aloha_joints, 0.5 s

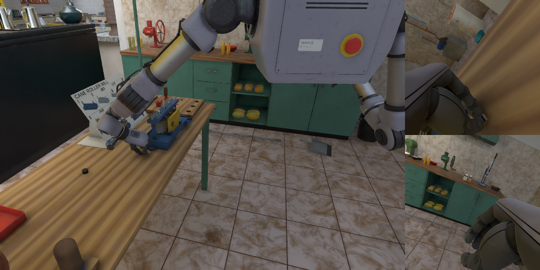R joints -8 18 135 0 -72 40, 458 -328 321, 38 15 -92, 87 -41 29, 14, tips 15 32 124, 22 61 125, 5 61 125, -11 40 66, -27 38 60. L joints 0 47 50 102 -74 -146, 321 544 18, 42 -5 -91, -1 100 -6, 0, tips 15 -32 123, 20 -47 124, 5 -45 65, -12 -41 58, -27 -39 53. Torso joints 562. Base. Camera -647 264 645, 88 0 -48, 1 -100 1
[0.005, 0.812, 0.879, 1.787, -1.299, -2.550, 0.00, 0.015, -0.032, 0.123, 0.020, -0.047, 0.124, 0.005, -0.045, 0.065, -0.012, -0.041, 0.058, -0.027, -0.039, 0.053, -0.147, 0.306, 2.357, 0.006, -1.252, 0.704, 0.14, 0.015, 0.032, 0.124, 0.022, 0.061, 0.125, 0.005, 0.061, 0.125, -0.011, 0.040, 0.066, -0.027, 0.038, 0.060, 0.562, 0.000, 0.000, 0.000]

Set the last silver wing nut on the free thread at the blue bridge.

[-0.117, 0.907, 1.081, 1.859, -1.255, -2.453, 0.13, 0.015, -0.028, 0.124, 0.022, -0.066, 0.126, 0.005, -0.044, 0.074, -0.011, -0.040, 0.066, -0.027, -0.037, 0.059, -0.147, 0.304, 2.357, 0.005, -1.253, 0.702, 0.14, 0.015, 0.032, 0.124, 0.022, 0.061, 0.125, 0.005, 0.061, 0.125, -0.011, 0.040, 0.066, -0.027, 0.038, 0.059, 0.562, 0.000, 0.000, 0.000]
